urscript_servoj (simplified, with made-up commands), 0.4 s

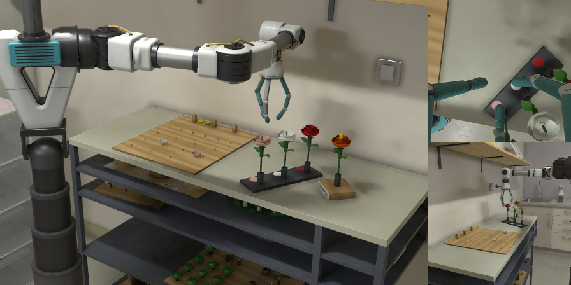R joints 92 123 -89 85 -92 92 -67, 136 -747 195, 0 -1 -100, -88 -48 1, 43, tips 0 -28 199, 24 14 200, -24 14 199. Torso joints 445. Base. Camera -1778 -198 927, 91 -17 -39, -18 -98 1
servoj([1.6142, 2.1501, -1.5587, 1.4801, -1.6121, 1.6037, -1.1717])
rq_move(192)
set_thumb([0.000, -0.028, 0.199])
set_index([0.024, 0.014, 0.200])
set_middle([-0.024, 0.014, 0.199])
set_torso([0.445])
set_base([0.000, 0.000, 0.0000])

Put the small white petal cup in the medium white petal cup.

servoj([1.5890, 2.0874, -1.6212, 1.7430, -1.5921, 1.5301, -0.8440])
set_index([0.025, 0.014, 0.200])
